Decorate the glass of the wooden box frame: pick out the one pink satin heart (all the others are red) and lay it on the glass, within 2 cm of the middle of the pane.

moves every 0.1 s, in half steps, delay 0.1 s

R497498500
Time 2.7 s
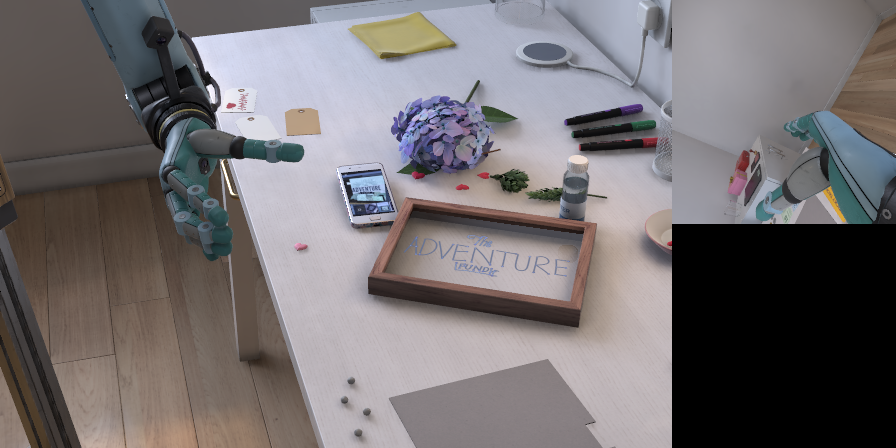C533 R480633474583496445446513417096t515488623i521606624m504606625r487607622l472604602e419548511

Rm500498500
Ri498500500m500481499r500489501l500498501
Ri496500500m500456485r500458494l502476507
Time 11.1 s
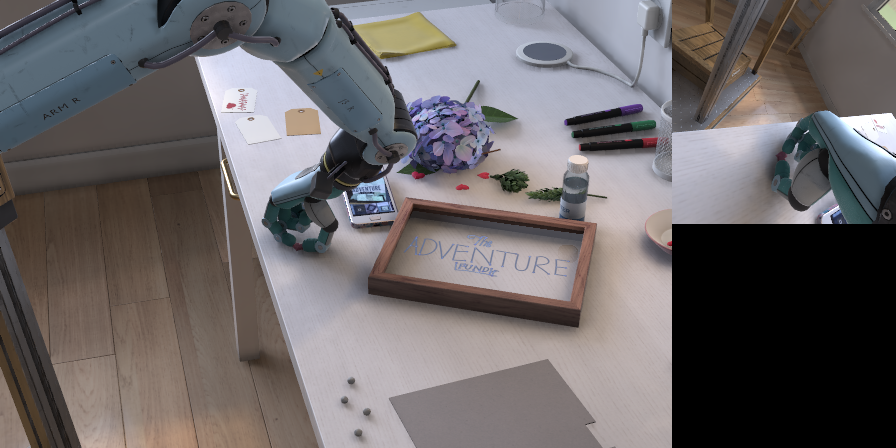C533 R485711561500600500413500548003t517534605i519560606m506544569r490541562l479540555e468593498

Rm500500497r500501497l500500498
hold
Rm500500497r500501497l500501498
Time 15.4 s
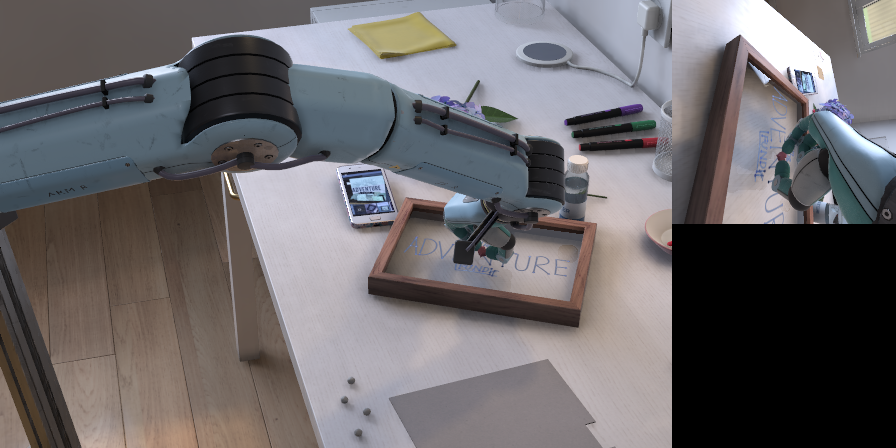C533 R546704548532590530432500573004t517534606i518560607m506545562r490542556l478542551e477612474

hold
Rt500502499i500497499
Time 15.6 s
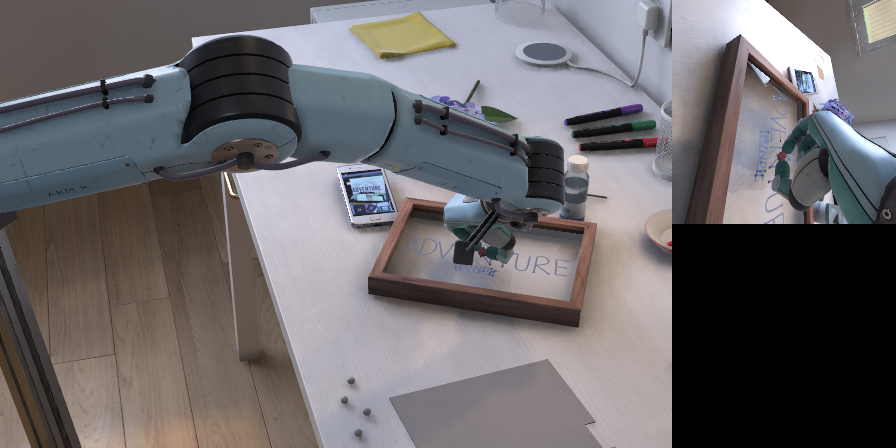C533 R546704548532590530432500573004t517534606i518560607m506545562r490542556l478542551e477612474

R500500500t501500500i500499500
Rt500499500i500501500
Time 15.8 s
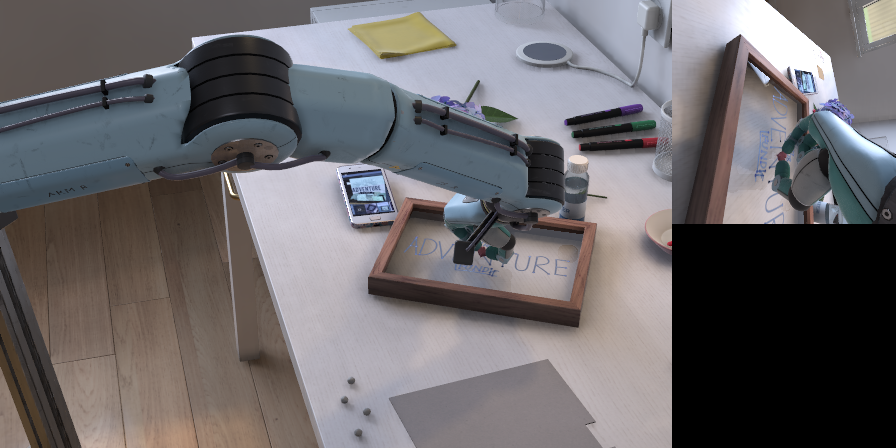C533 R546704548532590530432500573004t517534606i518560607m506545562r490542556l478542551e477612474

R499496502t500499500
R497484500t500498500i500502500
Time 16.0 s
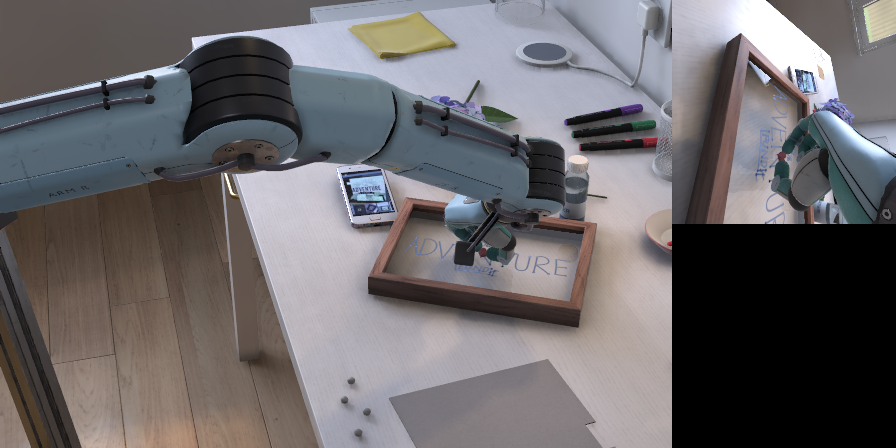C533 R546704548532590530432500573005t517533606i518561607m506545562r490542556l478542551e477612475

R496466499t500498500i500502500e493474502
R492444494t499495500i499505500m500499504r500500503l500499503e488456499
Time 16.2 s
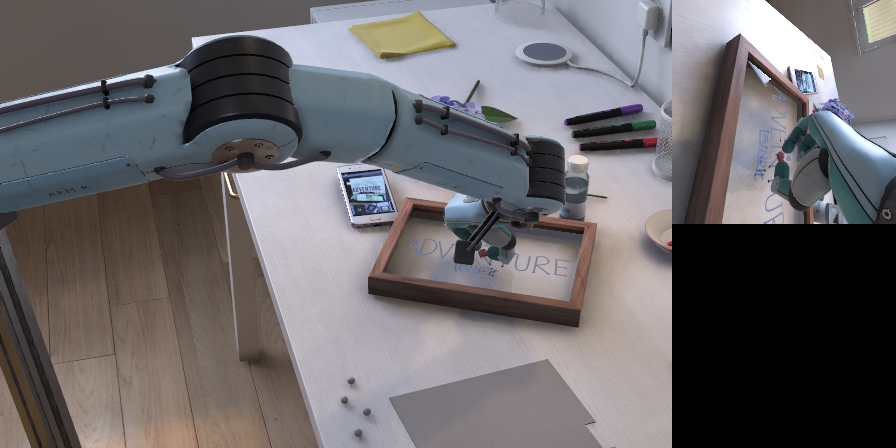C533 R546703548532590530432500573006t517532606i518562607m506545562r490542556l478542551e477612475

R486426489t500492501i499508500m500499506r500499504
R479410482t499490501i498511500m500501507r500497504l501498506
